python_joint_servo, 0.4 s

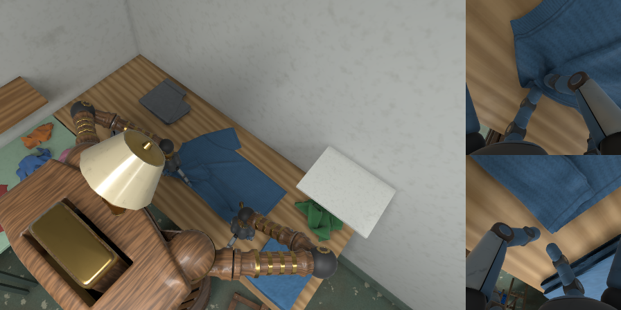R joints 54 90 -135 133 -124 58 -1, 414 -246 862, 0 0 -100, 0 -100 0, 22, tips 0 -21 179, 146 0 157, 0 21 179, -146 0 158. L joints 69 77 -128 125 -125 69 67, 446 299 831, 0 0 -100, 100 0 0, 11, tips 0 15 179, 146 0 158, 0 -16 180, -146 0 158. Torso joints 432. Base. Camera -34 -431 2520, 41 27 -87, 63 -77 6
right.servo_j([0.934, 1.578, -2.362, 2.315, -2.170, 1.016, -0.014])
right.gripper.move(0.022)
right.move_thumb(0.000, -0.021, 0.179)
right.move_index(0.146, 0.000, 0.157)
right.move_middle(0.000, 0.021, 0.179)
right.move_ring(-0.146, 0.000, 0.158)
left.servo_j([1.208, 1.344, -2.230, 2.185, -2.180, 1.206, 1.169])
left.gripper.move(0.011)
left.move_thumb(0.000, 0.015, 0.179)
left.move_index(0.146, 0.000, 0.158)
left.move_middle(0.000, -0.016, 0.180)
left.move_ring(-0.146, 0.000, 0.158)
torso.move(0.432)
base.move(0.000, 0.000, 0.000)

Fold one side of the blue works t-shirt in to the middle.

left.gripper.move(0.000)
left.move_thumb(0.000, 0.007, 0.179)
left.move_index(0.145, 0.000, 0.158)
left.move_middle(0.000, -0.005, 0.179)
